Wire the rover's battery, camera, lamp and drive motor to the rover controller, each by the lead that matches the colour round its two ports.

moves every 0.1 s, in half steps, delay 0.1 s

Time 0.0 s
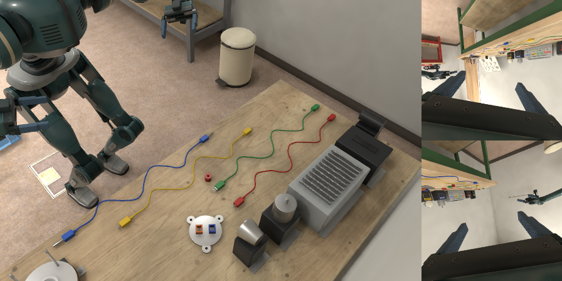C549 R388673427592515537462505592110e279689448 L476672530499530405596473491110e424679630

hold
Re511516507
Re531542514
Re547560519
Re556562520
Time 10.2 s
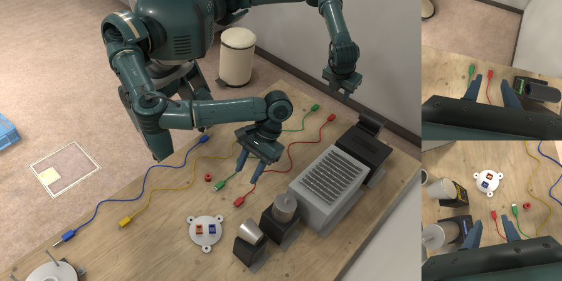C549 R529687382471591472430500571043e470644398 L615687468528592528571500429042e593625527

hold
hold
R500514500e497498499 L500514500
R500532500e499496498 L500532500
R502550499e499494498 L498550501
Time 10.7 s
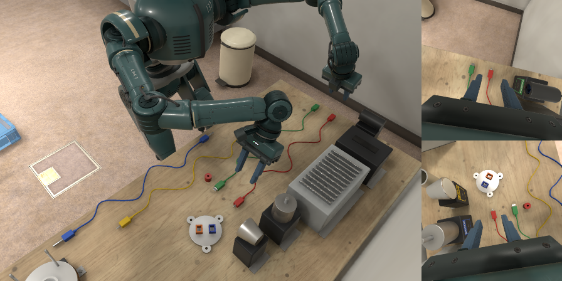C549 R529688382471591471429500571043e470643398 L615688468528592528571500429042e593625527

R502558499e500492500 L498558501e501512497
R500552500e500494500 L500554500e502526495
R499540498e500504500 L499540498
R500520500e500506500 L500522500
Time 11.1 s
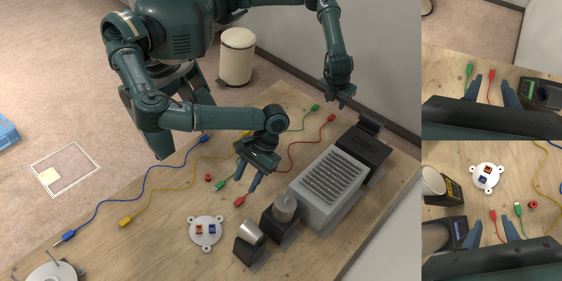C549 R529699382471591471430500571043e470642398 L615699468528592528571500429042e594629526

R500506500 L500506500499500498500
hold
hold
R499514498500498500492 L502512499500500500492
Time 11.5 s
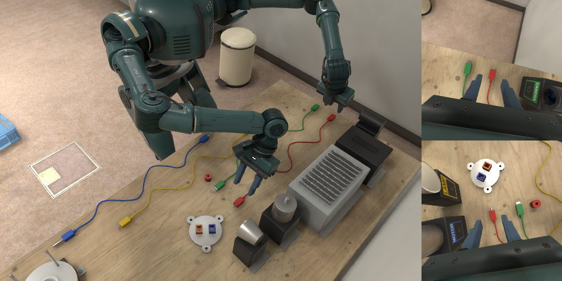C549 R529702382471591471430500571043e470643398 L615702468529591528571500429042e594631525

R497530499 L504528501
R495546498 L508546504
R494554496 L510554505
R491550493 L511550507
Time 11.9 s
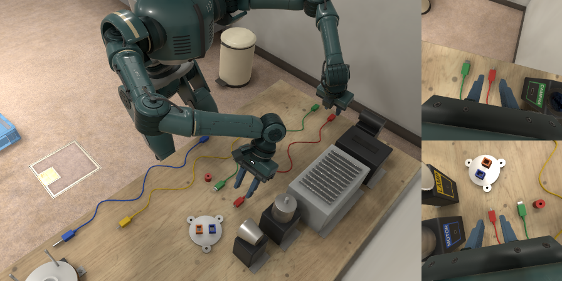C549 R529707382472591471429500570035e470645398 L615707469529591528571500429034e594634525

R490542491 L509540507
R493528492 L507528508
R496518495 L506518506
R497508497 L503510503
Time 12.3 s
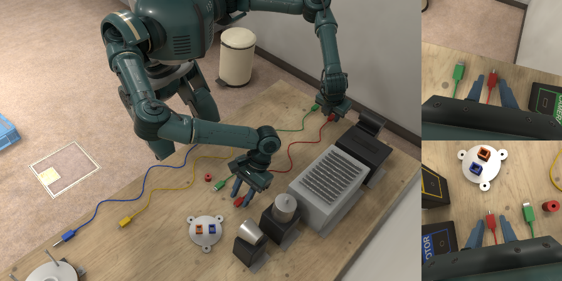C549 R527716380471591471429500570035e469650398 L617716470529591529571500429034e595639525

hold
L500500500
R502500499500500500466 L500500500500500500466
hold
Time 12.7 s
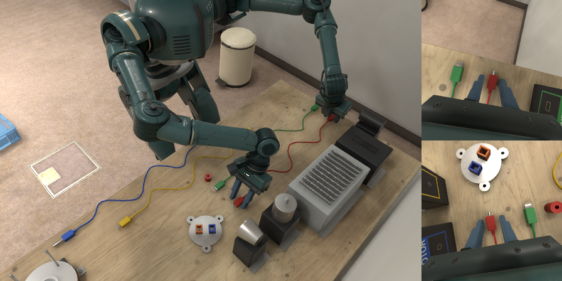C549 R526717380472591471429500570035e468650397 L618717470529591528571500429034e595639525

R501500502
hold
hold
hold
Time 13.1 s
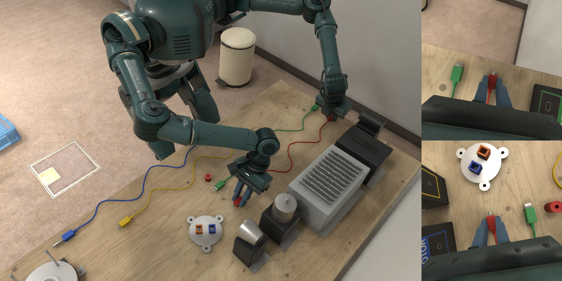C549 R527717380472591471429500570017e469650397 L618717470529591528571500429017e595639525

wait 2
R500486500 L500482500
R503468501500498500500 L499464498500504500500
R511444507500486500500 L495444491500518500500
R521432516500472500500 L490436484500536500500
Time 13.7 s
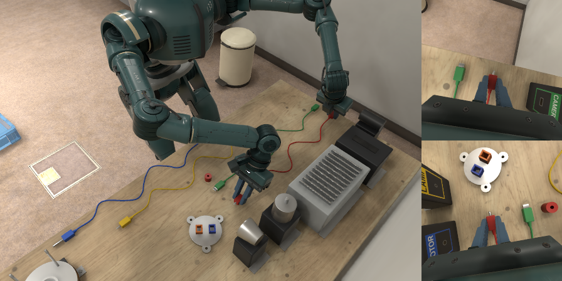C549 R527713380472591471428500569017e468649397 L618712470530591528569500427017e595637526

R530434525500460500500 L487440477500548500500
R537444531500452500500 L486452473500554500500
R543456536500448500500 L483460470500556500500
R548466538500448500500 L480464469500556500500
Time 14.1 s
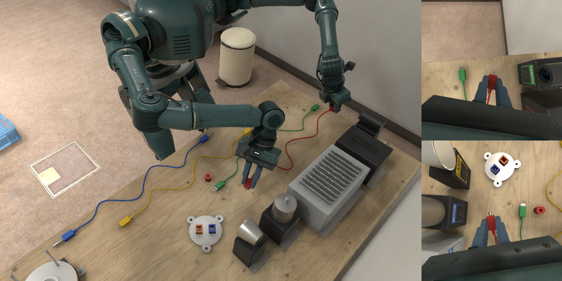C549 R534700386482592464410500544017e469642397 L615701465537591515539500408017e595631529

R551476541501448502500 L477472466501556502500
R552484543500450500500 L476480462500554500500
R556490548500448500500 L472490457500554500500
R556494550500448500500 L468498454500556500500e497496492
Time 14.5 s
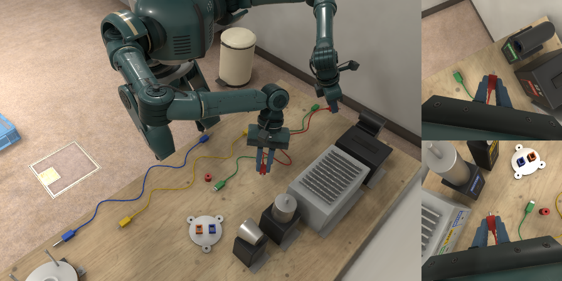C549 R544695395496592460400499507017e473638399 L610695457540592500499500400017e595628531

R556498550500450500500 L468508459500556500500e498498494
R556502550500450500500 L470516460500556500500
R556506550500448500500 L472526463498556501500
R554512548499448498500 L475534467498554501500
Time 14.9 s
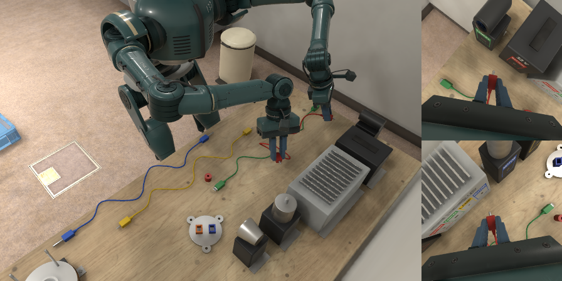C549 R557695405511592462405499470017e478638402 L603697448536592484458500409017e595628530

R551522545499450498500 L483542466500550500500
R545530541500452500500 L493544462500546500500
R534532530500460500500 L504534469500528500500
R523526522502472499500 L512520481
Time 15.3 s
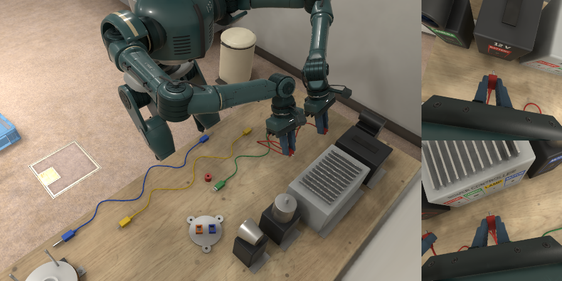C549 R567700414524592468422499438017e483640405 L601706441528592472430500429017e595633528

R511516513502486499500 L509508490
R504506505500494500500
hold
R499498498 L500500500
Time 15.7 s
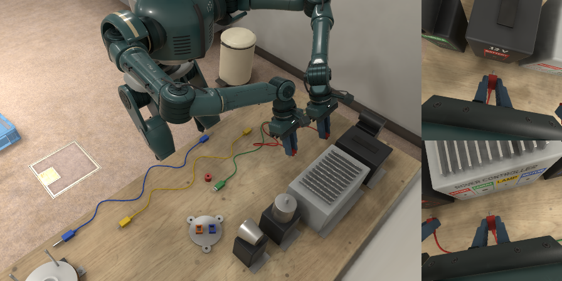C549 R569703417527592471429499430017e484643406 L602708439528592472429500430017e595635526

L502500499
L506500498
L507500495501502502500
L509500495
L509500495
